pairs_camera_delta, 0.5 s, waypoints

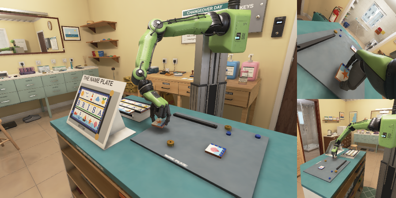R 51 98 697, 1 98 21, 80 12 -59, 33, tips 15 14 124, 15 79 125, 7 45 63, -10 42 56. Base. Camera 367, -3 -95 -32

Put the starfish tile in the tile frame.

position x=-5 y=-115 z=-38 grip=-15 thumb thumb_x=+1 thumb_y=+8 thumb_z=-1 index index_x=+1 index_y=-9 index_z=-1 middle middle_x=+0 middle_y=+0 middle_z=+0 ring ring_x=+0 ring_y=+0 ring_z=+0 | base forward=+0 left=+0 turn_left=+0.0
